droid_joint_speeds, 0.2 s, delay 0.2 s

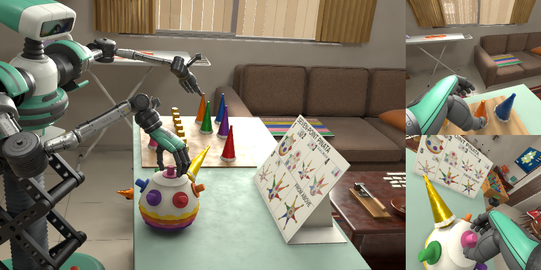R joints 74 39 -56 98 47 -85 46, 597 -142 187, 0 0 -100, 100 3 0, 45, tips 15 17 124, 21 76 126, 4 76 125, -12 76 122, -28 79 109. L joints 89 96 -88 90 42 -73 134, 429 731 169, 51 26 -82, 46 -89 0, 67, tips 15 -6 124, 21 -88 125, 4 -88 125, -12 -88 122, -28 -90 109. Torso joints 238. Base. Camera 977 -1318 801, -22 90 -37, 96 27 7

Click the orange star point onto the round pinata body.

[-0.02, 0.03, 0.01, 0.04, -0.02, -0.01, 0.04, 0.65, 0.000, 0.015, 0.000, 0.000, -0.015, 0.000, 0.000, -0.013, 0.000, 0.000, -0.013, 0.000, 0.000, -0.010, 0.000, -0.16, -0.16, -0.13, -0.22, -0.04, 0.23, 0.19, 0.42, 0.000, -0.015, 0.000, 0.000, 0.015, 0.000, 0.000, 0.013, 0.000, 0.000, 0.013, 0.000, 0.000, 0.015, 0.000, 0.000, 0.000, 0.000, 0.00]
